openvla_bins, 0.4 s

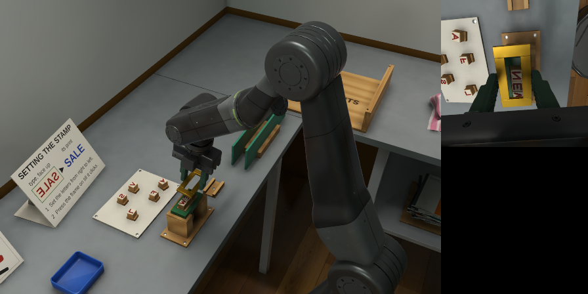R -69 84 1236, -13 71 69, 87 41 -26, 43. Base. Camera 995, 1 -77 -64

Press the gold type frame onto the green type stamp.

119 149 123 130 126 131 77 128 128 128
